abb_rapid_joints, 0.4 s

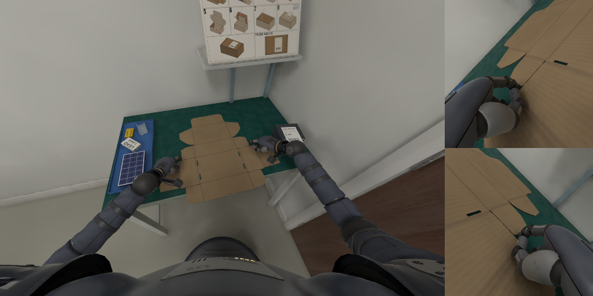R joints 20 30 -25 88 51 -46 -20, 593 -191 742, 20 14 -97, 81 54 24, 0, tips 33 78 94, 28 110 121, 5 40 64, -10 38 59, -22 37 55. L joints -4 38 -24 118 4 -52 38, 477 227 743, 23 -1 -97, -97 10 -23, 0, tips 32 -78 94, 28 -110 121, 6 -40 64, -10 -38 58, -22 -37 55. Torso joints 664. Base. Head 0 52. Camera 125 0 1368, 62 0 -79, 0 -100 0
T_ROB_R: MoveAbsJ [19.6,30.1,-24.5,88.1,50.5,-45.6,-19.6], vmax, fine, tool0;
T_ROB_R: g_MoveTo 0.0;
T_ROB_R: Set_thumb [33.2,77.8,94.3];
T_ROB_R: Set_index [27.6,110.5,121.5];
T_ROB_R: Set_middle [5.2,40.1,63.9];
T_ROB_R: Set_ring [-10.2,37.5,58.6];
T_ROB_R: Set_little [-22.3,37.4,54.9];
T_ROB_L: MoveAbsJ [-3.8,38.3,-24.0,117.5,3.7,-52.2,37.8], vmax, fine, tool0;
T_ROB_L: g_MoveTo 0.0;
T_ROB_L: Set_thumb [32.4,-78.1,94.2];
T_ROB_L: Set_index [28.1,-109.5,121.5];
T_ROB_L: Set_middle [5.6,-40.0,64.3];
T_ROB_L: Set_ring [-9.9,-38.0,58.3];
T_ROB_L: Set_little [-22.3,-37.3,54.7];
Set_torso [663.6];
Set_base [0.0,0.0,0.0];
Set_head [0.0,52.0];

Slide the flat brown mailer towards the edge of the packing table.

T_ROB_R: MoveAbsJ [11.6,37.4,-22.8,95.7,60.6,-43.5,-26.4], vmax, fine, tool0;
T_ROB_R: Set_thumb [33.3,78.6,95.0];
T_ROB_R: Set_index [30.3,106.6,122.4];
T_ROB_R: Set_middle [5.2,40.1,63.8];
T_ROB_R: Set_ring [-10.3,36.8,59.2];
T_ROB_R: Set_little [-22.0,37.5,55.0];
T_ROB_L: MoveAbsJ [-9.5,44.2,-25.0,125.7,6.2,-54.4,35.4], vmax, fine, tool0;
T_ROB_L: Set_index [29.9,-105.8,122.8];
T_ROB_L: Set_middle [5.6,-40.0,64.2];
T_ROB_L: Set_ring [-10.0,-38.0,58.3];
T_ROB_L: Set_little [-22.0,-37.0,54.9];
Set_base [0.1,0.0,0.0];
Set_head [0.1,51.9];
